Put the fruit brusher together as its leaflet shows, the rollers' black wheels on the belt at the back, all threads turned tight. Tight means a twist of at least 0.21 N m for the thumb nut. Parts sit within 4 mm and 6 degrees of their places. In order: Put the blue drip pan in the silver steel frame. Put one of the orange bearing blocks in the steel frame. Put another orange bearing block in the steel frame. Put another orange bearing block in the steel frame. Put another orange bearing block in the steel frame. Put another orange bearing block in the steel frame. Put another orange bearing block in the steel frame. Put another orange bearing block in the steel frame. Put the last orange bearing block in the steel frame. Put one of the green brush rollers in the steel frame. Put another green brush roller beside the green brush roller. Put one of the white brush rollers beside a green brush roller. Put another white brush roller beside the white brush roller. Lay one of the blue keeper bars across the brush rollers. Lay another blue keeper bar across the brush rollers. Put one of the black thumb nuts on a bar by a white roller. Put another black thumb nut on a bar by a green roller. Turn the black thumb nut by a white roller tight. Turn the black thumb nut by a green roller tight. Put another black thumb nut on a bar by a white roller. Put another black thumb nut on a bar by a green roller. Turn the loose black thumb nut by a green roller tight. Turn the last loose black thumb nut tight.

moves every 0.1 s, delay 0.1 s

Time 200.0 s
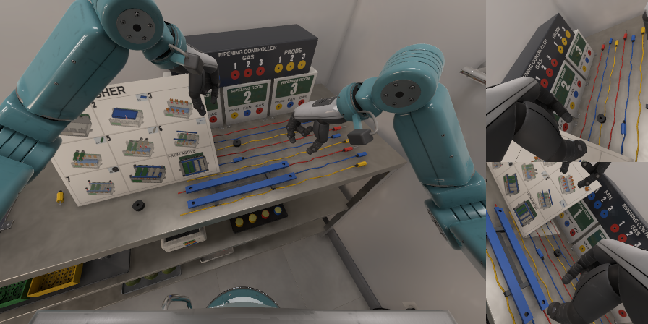C551 R537576329501600501432500573020t515523624i515571625m506544574e600574281 L483561343500600500463500407019t515477624i515430626m506457575e413549300 E500552

L524554486500471500500
L524553486500472500500e532519502
L523553487500473500500e531514501
L518553491500478500500e524510500
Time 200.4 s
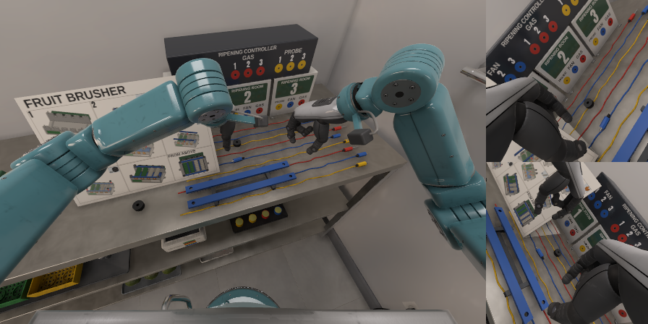C551 R537576329501600501432500573020t515523624i515571625m506544574e600574281 L493584336500600500505500400019t515477624i515430626m506457575e426560300 E500552

L512552493500485500500e515506500
L506543496500492500500e507506498
L502530499e502508496
L500515499500499499500
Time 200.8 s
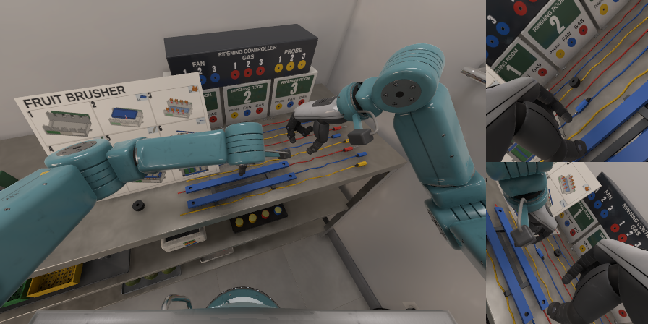C551 R537576329501600501432500573020t515523624i515571625m506544574e600574281 L498603333499600500528500404019t515477624i515430626m506457575e433564300 E500552

L500505499
L500500500500500500500
hold
L500501500
L500507501
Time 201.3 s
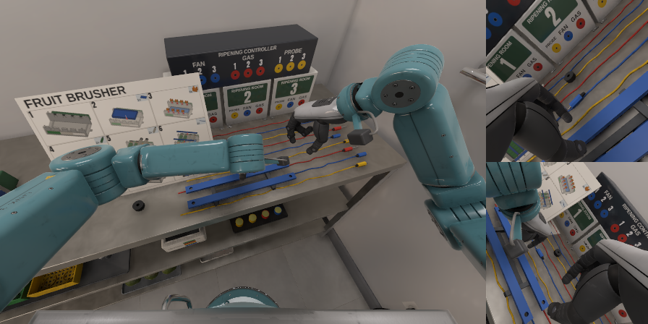C551 R537577329501600501432500573020t515523624i515571625m506544574e600574281 L499609333500600500530500404019t515477624i515430626m506457575e433565299 E500552

L499514501
L499516500
L499514500t500497500i500503500
L499509500t500495500i500505500
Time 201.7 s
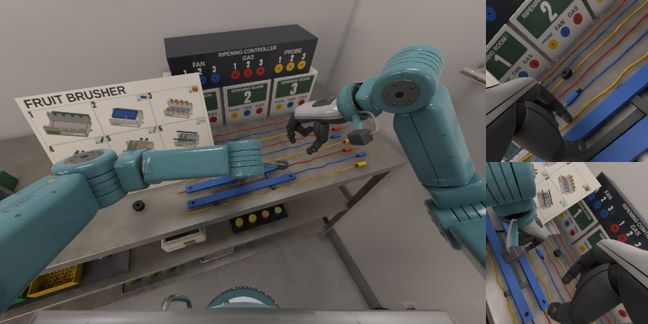C551 R537577329501600501432500573020t515523624i515571625m506544574e600574281 L498614333500600500530500404019t515477624i515430626m506457575e433568298 E500552

Lt500495500i500505500
Lt500495500i500506500
Lt500495500i500506500
Li500506500
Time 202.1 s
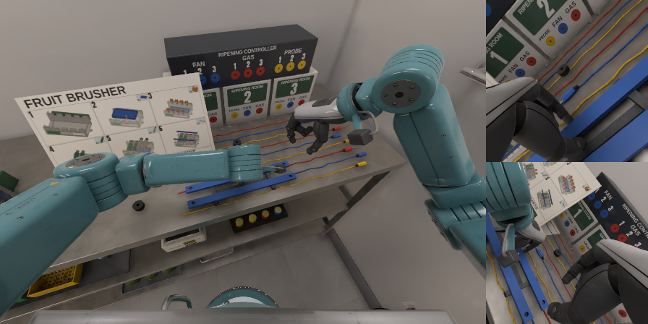C551 R537577329501600501432500573020t515523624i515571625m506544574e600574281 L498617333500600500530500404011t515472624i516435626m506457575e433569298 E500552

Lt500497499i500504499m500500499
Lt501490497i502510496m500500497
Lt502483495i503516494
Lt502482494i503517494m500500497
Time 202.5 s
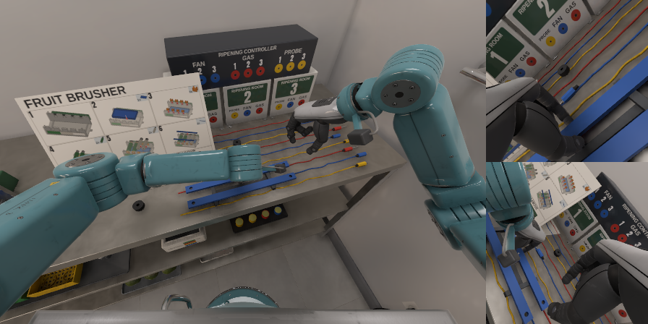C551 R537577329501600501432500573020t515523624i515571625m506544574e600574281 L498617333500600500530500404008t515470624i516438625m506456573e433569298 E500552

L500497500t501481494i502517494m500500497
L499485500m500500497
L496471500500501500500m500500497e494486507
L484460499500505500500t502482494i503518494m500500497e479479507
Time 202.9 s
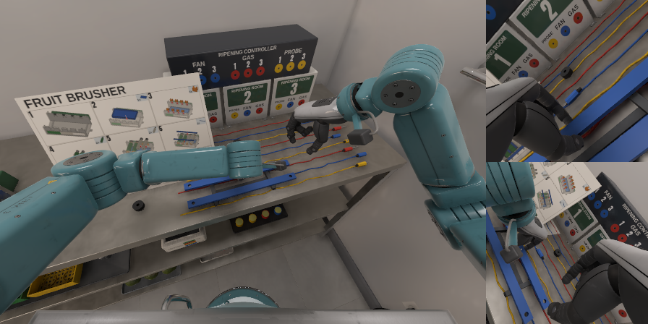C551 R537577329501600501432500573020t515523624i515571625m506544574e600574281 L498612333500600500529500404007t515470624i515438625m506456569e433568298 E500552

L470453499500509500500e464475503
L461451498500512500500m500500497e453474498
L457453497500514500500e449473492
L455454497499514500500m500500497
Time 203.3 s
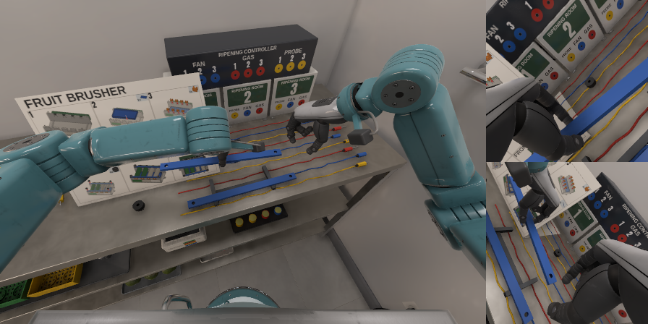C551 R537577329501600501431500573020t515523624i515571625m506544574e600574281 L485592333500600501515501401007t515469624i515438625m506456566e419558299 E500552

R499501500 L455454498499514500500
R491508498500503500500 L456455498500514500500
R481517496500507500500 L458457498500513501500m500499499
R471527493500511500500 L466466498500511501500
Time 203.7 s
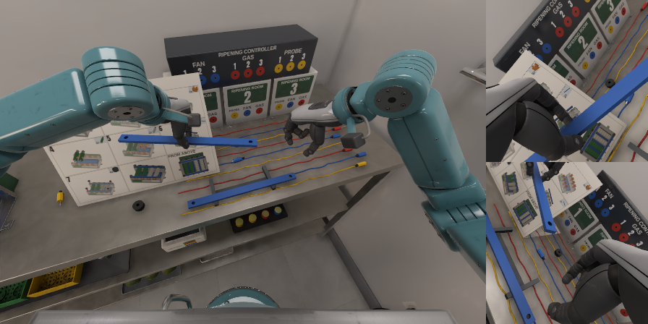C551 R534579328501600501434500575020t515523624i515571625m506544574e599575281 L465573332500600501494501400007t515469624i515438625m507456564e397547292 E500552

R463535491500514500500 L476476499500508500500
R459539491500515500500 L488487499
R459539490500516501500
R460538490500515501500
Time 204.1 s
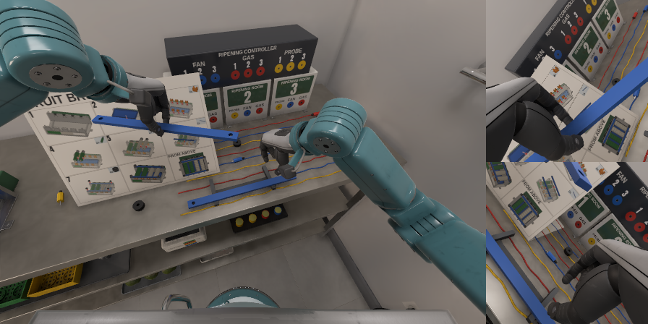C551 R521592325501600500448501586020t515523624i515571625m506544574e588584280 L457564331500600501485501401008t515469624i515438625m507455563e388541284 E500552

R462535491500514500500
R470528493501512500500
R479520495501508500500
R489510498
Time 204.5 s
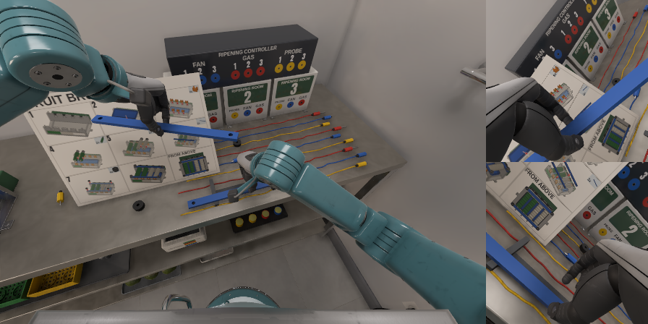C551 R505607321501600500467500595020t515523624i515571625m506544574e574592276 L457564331500600500485500401008t515469624i515438625m507455563e388541284 E500552

R497503500500501500500
hold
hold
R502507501
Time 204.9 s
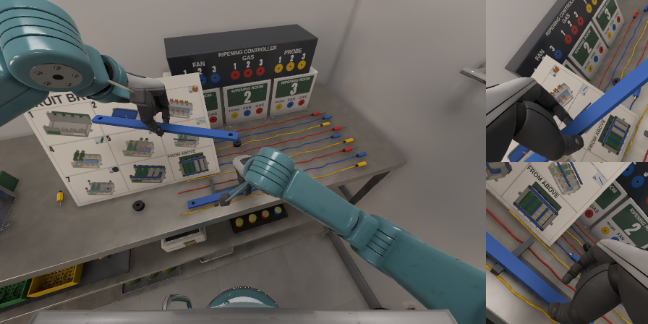C551 R502610321500600500471500596020t515523624i515571625m506544574e571593276 L457564331500600500485500401008t515469624i515438625m507455563e388541284 E500552

R502514502
R502516501
R501514500t500502500i500499500
R500509500t500504500i500497500
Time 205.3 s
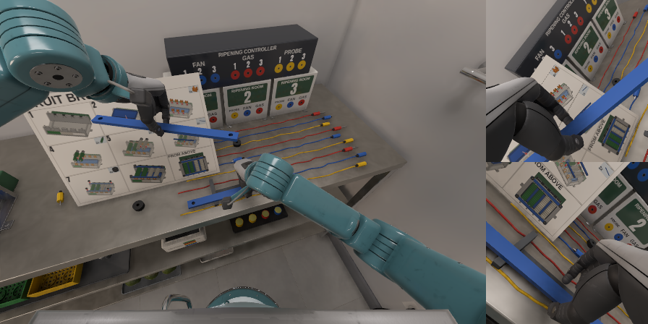C551 R502615321501600500470500596019t515523624i515571625m506544574e573594274 L457564331500600500485500401008t515469624i515438625m507455563e388541284 E500552

Rt500504500
Rt500504500i500497500
Rt500503500i500497500
Rt500503500i500497500
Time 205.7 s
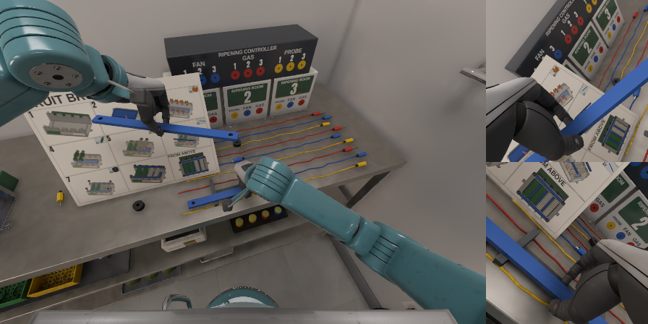C551 R502617321500600500470500596013t515528624i516568625m506544574e573595273 L457564331500600500485500401008t515469624i515438625m507455563e388541284 E500552

Rt500503500i500497500
Rt500503500i500497500
Rt500503500i500497500
Rt500501500i500498500
Rt501508498i501492498m500500498
Rt501515495i502485495m500500497
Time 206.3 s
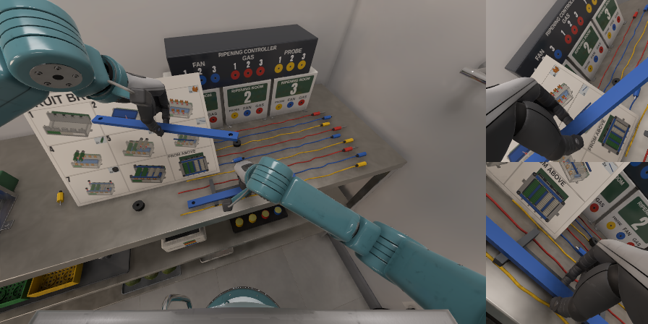C551 R502616321500600500470500596009t515530624i516565625m506544574e573595273 L457564331500600500485500401008t515469624i515438625m507455563e388541284 E500552

R501498500t501517494i502484494m500500497
R502486501t501517494i502483494m500500497
R507472502m500500497
R522465505500501500500m500500497
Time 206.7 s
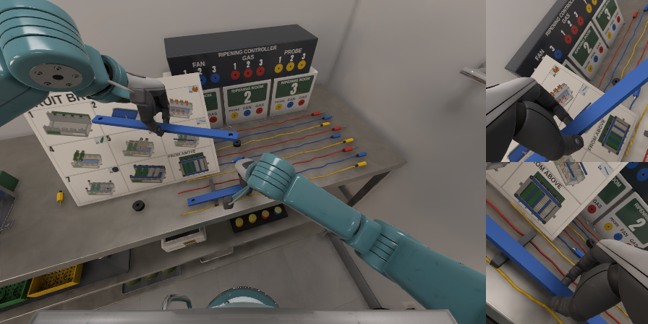C551 R503613321500600500470500596007t515532624i515563625m506544570e573594273 L457564331500600500485500401008t515469624i515438625m507455563e388541284 E500552

R540465508500502500500i503484495m500500497
R551468511500503500500
R555471512500503500500m500500497e539484502 L500500500
R555470511500503500500
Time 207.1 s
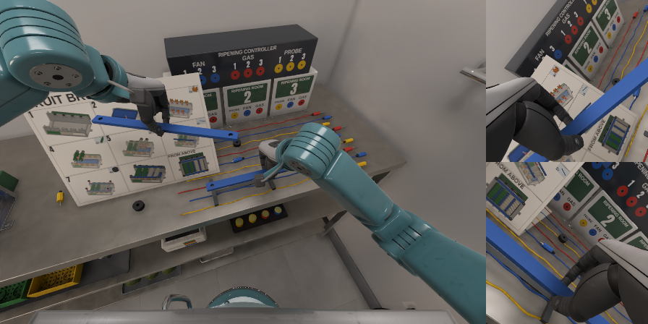C551 R521598325500600500474500596007t515532624i516564625m506544567e581590276 L457564331500600500485500401008t515469624i515438625m507455563e387541284 E500552

R553467509500504500500t502516495i502483494m500500497
R549462506500506500500e539467506
R545456503500508499500e546450510
R539450500499509499500m500501498e543441511
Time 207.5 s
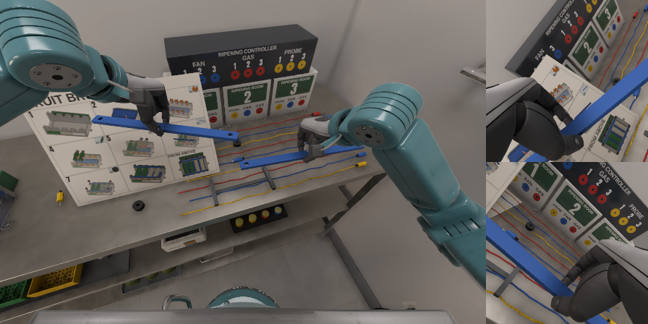C551 R543583328500600501481499598007t515532624i515564625m506544564e599580277 L457564331500600500485500401008t515469624i515438625m507455563e387541284 E500552

R532446496499511500500e535438509
R526443493500512500500e527437507
R525442490500512500500e522438501
R532449487499512500500e526442486
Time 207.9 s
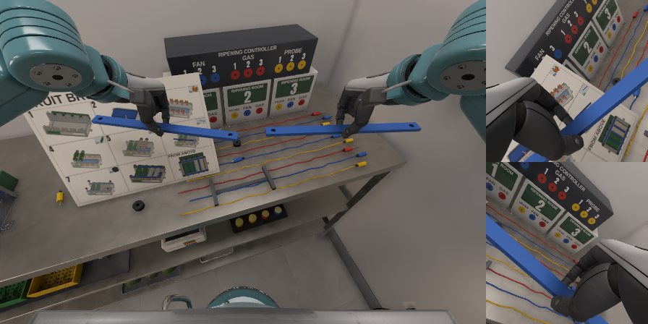C551 R557559326500600501497499600007t515532624i515563625m506545562e614554281 L457564331500600500485500401008t515469624i515438625m507455563e387541284 E500552

R542460484499512500500e531451469
R551479483500509500500e536468449
R553497483500506500500e534486439
R543508486500504500500e525496445
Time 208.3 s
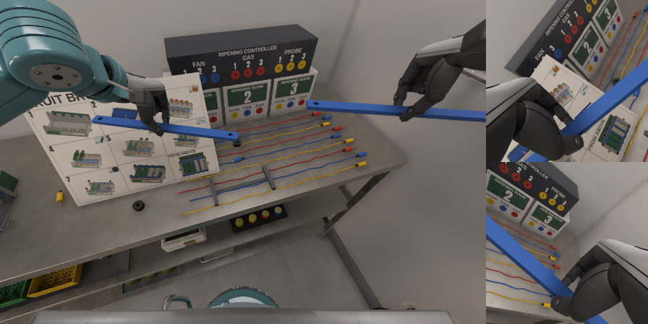C551 R573546320500600500511500599007t515532624i515563625m506545562e627533268 L457564331500600500485500401008t515469624i515438625m507455563e388541284 E500552

R530511491
R515507496
R505502499
hold
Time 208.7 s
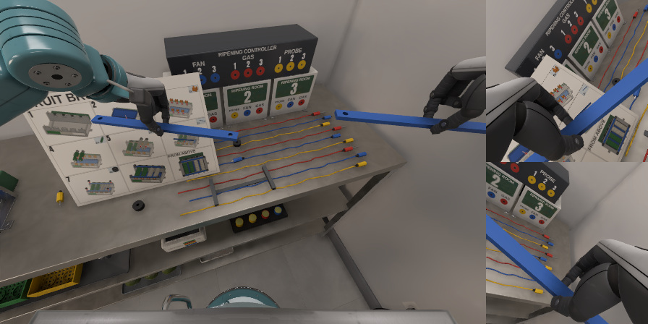C551 R587549316500600500515500599007t515532624i515563625m506545562e634532250 L457564331500600500485500401008t515469624i515438625m507455563e387541284 E500552

hold
B500502502
B501508509
B502517519
B504526528
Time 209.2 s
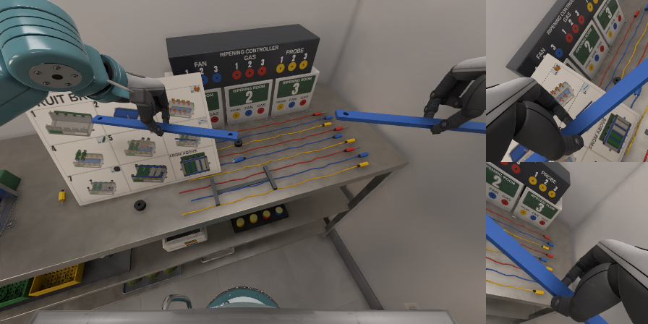C551 R587549316500600500515500599007t515532624i515563625m506545562e634532250 L456564331500600500485500401008t515469624i515438625m507455563e387541285 E500552

B505534537
B505541545
B505548552
B505554559
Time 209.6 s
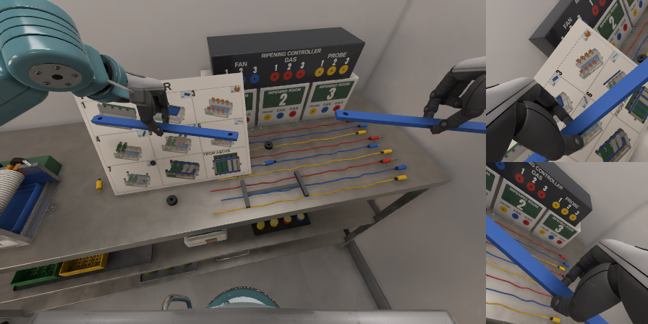C551 R587549316500600500515500599007t515532624i515563625m506545562e634532249 L456564331500600500485500401008t515469624i515438625m507455563e387541284 E500552

B505558565
B505562569
B506565572
B506567574
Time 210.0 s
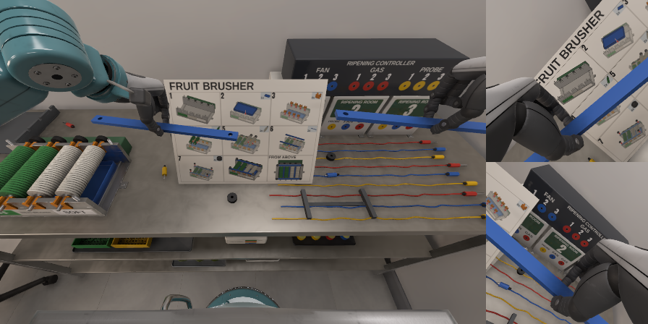C551 R587549316500600500515500599007t515532624i515563625m506545562e634532249 L457564331500600500485500401008t515469624i515438625m507455563e387541284 E500552

B505567574
B505567574
B506565572
B506562569
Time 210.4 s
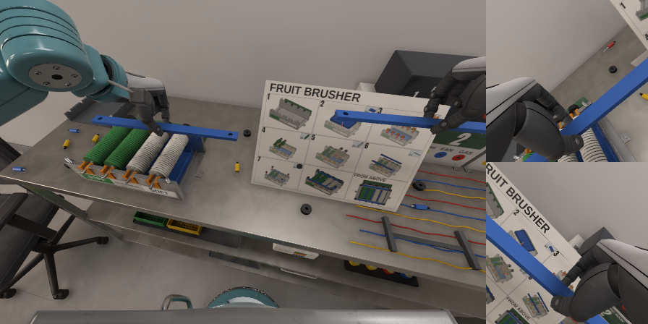C551 R587549316500600500515500599007t515532624i515563625m506545562e630532254 L457564331500600500485500401008t515469624i515438625m507455563e382541281 E500552

B505559565
B505554559
B505548553
B504541546
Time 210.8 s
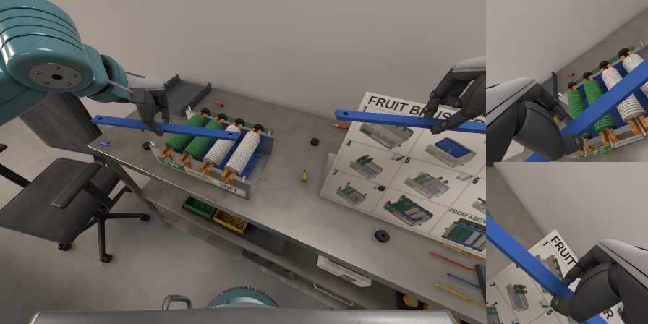C551 R587549316500600500515500599007t515532624i515563625m506545562e635532250 L457564331500600500485500401008t515469624i515438625m507455563e388541284 E500552

B504534538
B504526529
B503517520
B501509510
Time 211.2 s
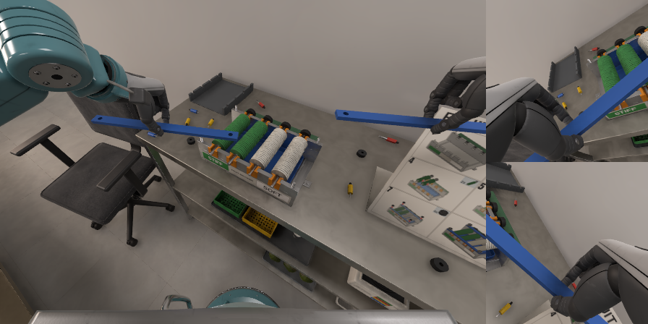C551 R587549316501600500515500599007t515532624i515563625m506545562e635532250 L457564331500600500485501401008t515469624i515438626m507455563e388541284 E500552

hold
Rt501516495
hold
hold
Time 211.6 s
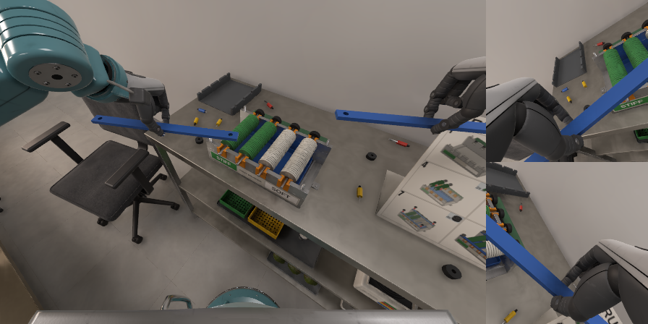C551 R587549316500600500515500599007t515532624i515563625m506545562e635532250 L457564331500600500485500401008t515469624i515438625m507455563e388541284 E500552

hold
hold
hold
R491504509500502500500
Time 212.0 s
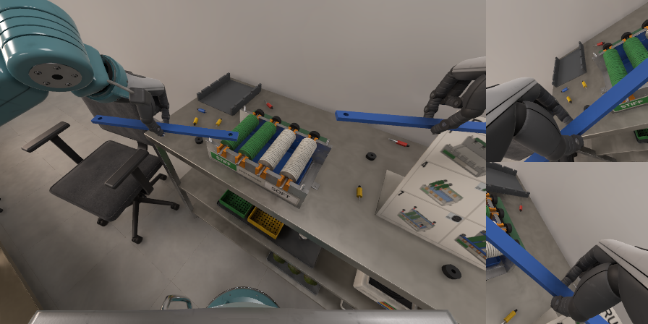C551 R587549316500600500515500599007t515532624i515563625m506545562e635532250 L457564331500600500485500401008t515469624i515438626m507455563e388541284 E500552

R481510520500505500500
R471516531500507500500
R464519538501508500500
R461520541501510500500
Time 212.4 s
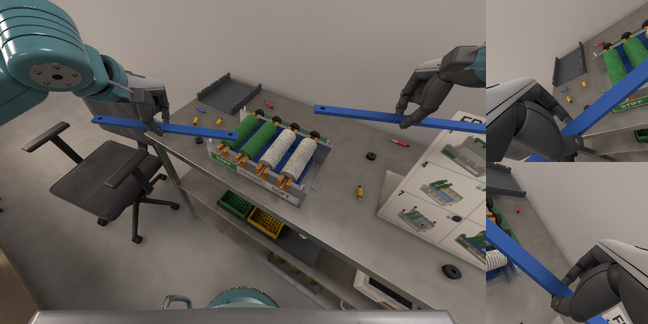C551 R578554326500600500522500597007t515532624i515563625m506545562e630535262 L457564331500600500485500401008t515469624i515438626m507455563e388541284 E500552

R460520542501510499500
R459521543501510499500e460502545
R459521543501510500500e459497539
R460520542502510500500e456501535
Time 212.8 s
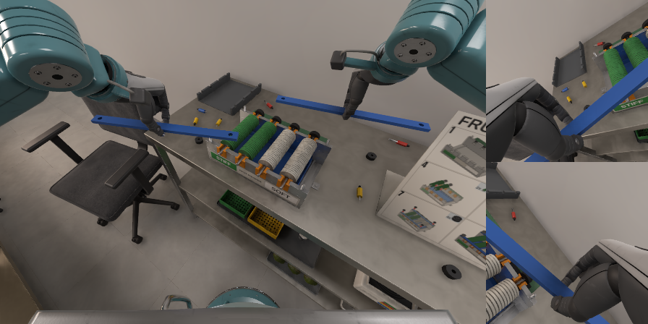C551 R560563344501600500537499593007t515532624i515563625m506545562e614539285 L457564331500600500485500401008t515469624i515438625m507455563e388541284 E500552

R461521542501509500500
R461522542501509500500
R462526541501509500500
R468535534502508500500
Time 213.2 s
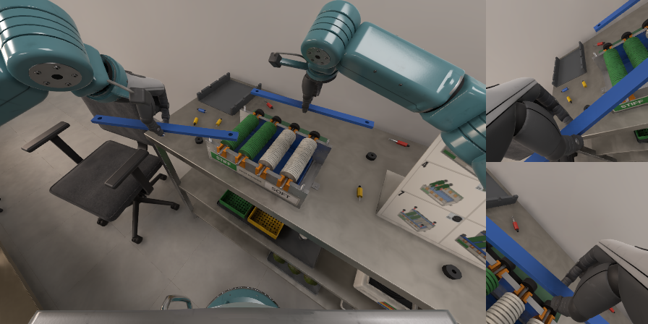C551 R543572362501600501550499587007t515532624i515563625m506545562e593541299 L457564331500600500485500401008t515469624i515438625m507455563e388541284 E500552

R477543525502506500500
R488540514501503500500
R496531506e492511500
R499517502
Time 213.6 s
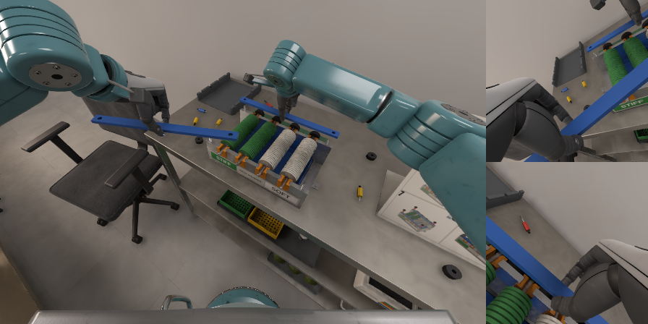C551 R535587371502600501556498583007t515532624i515563625m506545562e577547303 L457564331500600500485500401008t515469624i515438625m507455563e388541284 E500552

hold
hold
hold
hold
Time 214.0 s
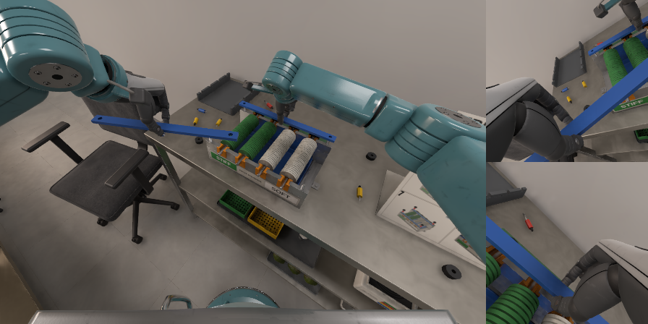C551 R534592372502600502556498583007t515532624i515563625m506545562e577548303 L457564331500600500485500401008t515469624i515438625m507455563e388541284 E500552

hold
R501499500
hold
R501500500
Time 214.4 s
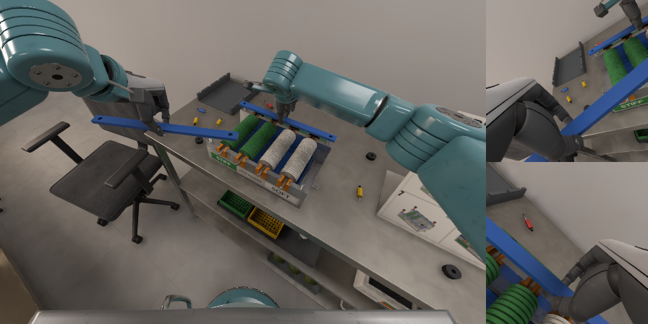C551 R535592372502600502556498583007t515532624i515563625m506545562e577548303 L457564331500600500485500401008t515469624i515438625m507455563e388541284 E500552

hold
hold
hold
R500499500500501500500
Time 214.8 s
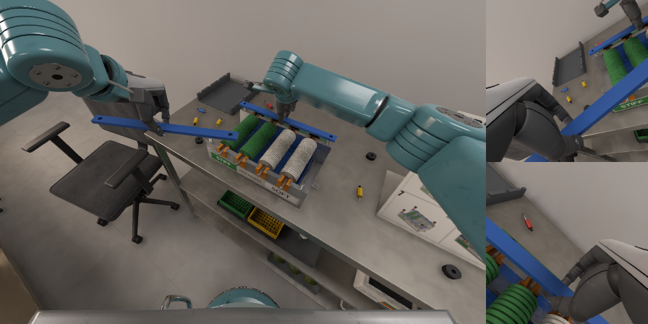C551 R535592372502600502556498583007t515532624i515563625m506545562e577548303 L457564331500600500485500401008t515469624i515438626m507455563e388541284 E500552

hold
R499500500500501500500
R499501500500502501500
R499502500
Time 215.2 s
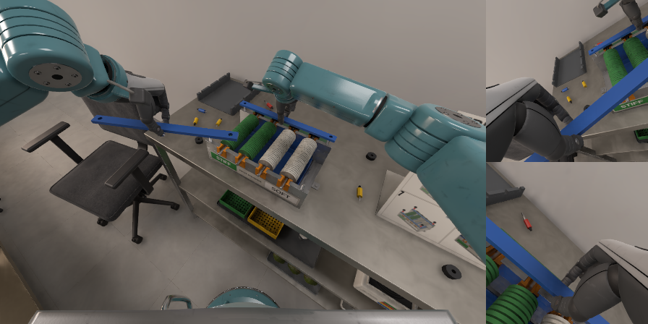C551 R535591372502600502557498582007t515532624i515563625m506545562e576548303 L457564331500600500485500401008t515469624i515438625m507455563e388541284 E500552

R499503500
R500505499
R500505499
R500505500
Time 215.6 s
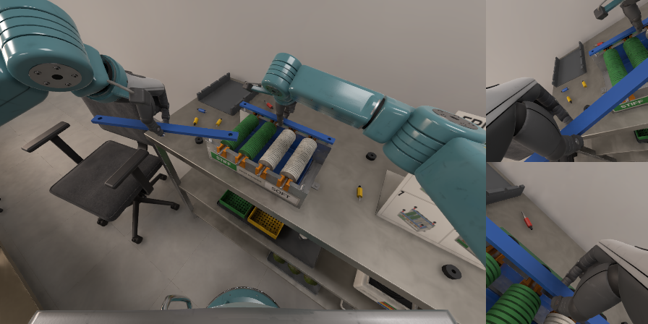C551 R535593372501600502558498582007t515532624i515563625m506545562e576549303 L457564331500600500485500401008t515469624i515438626m507455563e388541284 E500552

R500505500
R500506500
R500505500
R500505500
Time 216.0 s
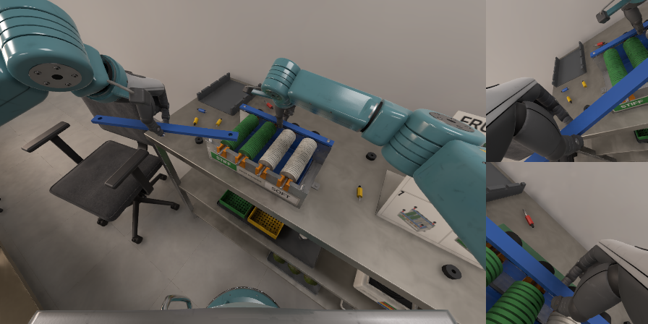C551 R535596372501600502558498582007t515532624i515563625m506545562e576551303 L457564331500600500485500401008t515469624i515438625m507455563e388541284 E500552

R500505500
R500504500
hold
Lt502483495i503519493
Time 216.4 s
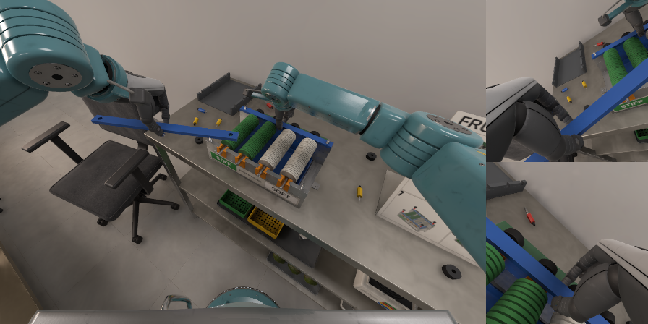C551 R535597372501600502558498582007t515532624i515563625m506545562e576552303 L457564331500600500485500401008t515469624i515438625m507455563e388541284 E500552

hold
hold
Rt500508498i501491498
Rt500499500i500499500
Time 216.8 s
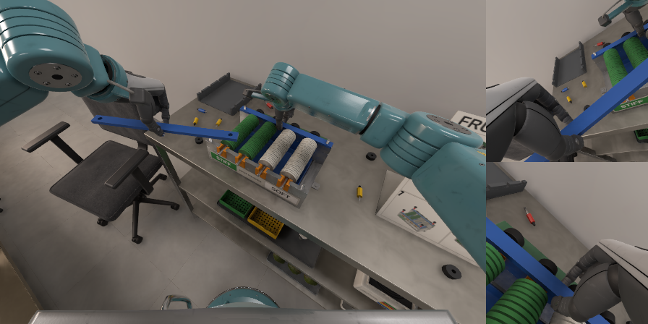C551 R535597372501600502558498582007t515532624i515563625m506545562e576552303 L457564331500600500485500401008t515470624i515438625m507455563e388541284 E500552

Ri500501500
R500501500t500499500i500501500
Rt500499500i500502500
Rt500498500i500503500
Rt500496500i500504500
Rt500496500i500502500m500499502
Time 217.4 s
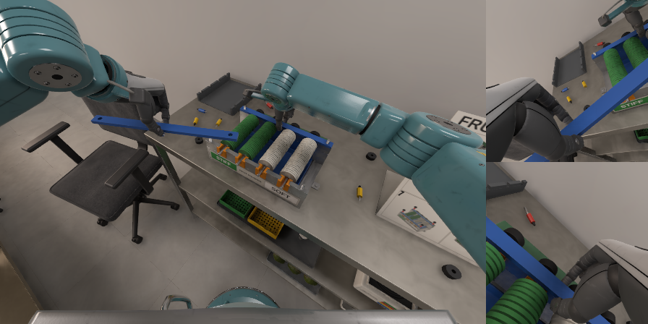C551 R535598372501600502558498582012t515529624i515567625m506545562e576552303 L457564331500600500485500401008t515470624i515438625m507455563e388541284 E500552

Rt500496500m500499506
hold
R500493500t501498500i500501500m500500506 L506502500500502500500
R501481499m500501504 L517506501500504500500
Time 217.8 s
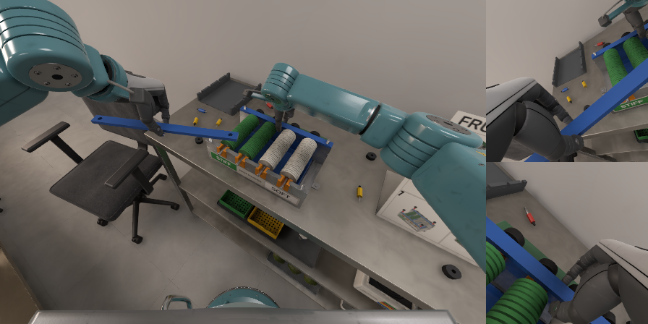C551 R535598372501600502558498582016t514525624i515569625m506544566e576552303 L457564331500600500485500401008t515470624i515438625m507455563e388541284 E500552

R508472492500496500500m500501503 L531512501500507499500
R520469479499490500500m500500502 L543517502500511499500
R531472468499485500500m500500502e555489483 L551519501500513499500
R537478462499482500500e563490474 L554520501500514499500
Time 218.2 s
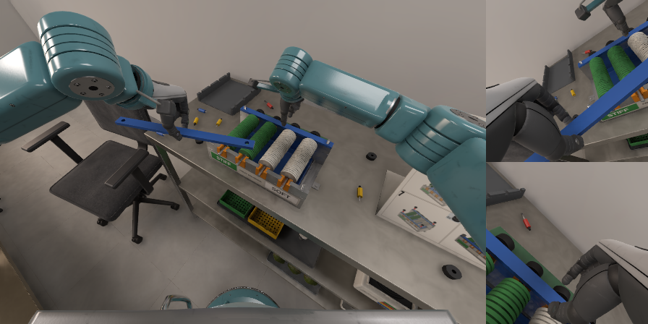C551 R538587367501600502552498585018t515524624i515570625m507545571e584548301 L469569332501600500475500403008t515470624i515438625m507455563e395544290 E500552

R539482459499480500500m500500502 L554520502501514499500
R539483458499480500500 L553521502501513499500
R540482458499480500500 L551523502500513498500
R540482458499480500500m500499501 L547526501500512498500e531512509
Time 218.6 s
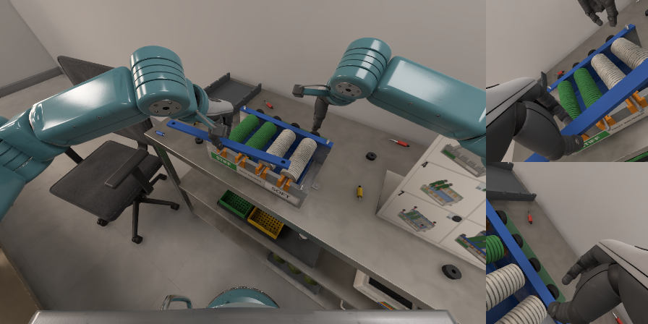C551 R554578350501600502526498596018t515524624i515570625m507544573e610544288 L492578332502600500456501410008t515470624i515438625m507455563e411550298 E500552

R539483458499480500500 L535527501500509499500
R539483458498479500500 L518525501500505499500
R538483459498480500500 L506518500
R537483460499481501500 L501509500
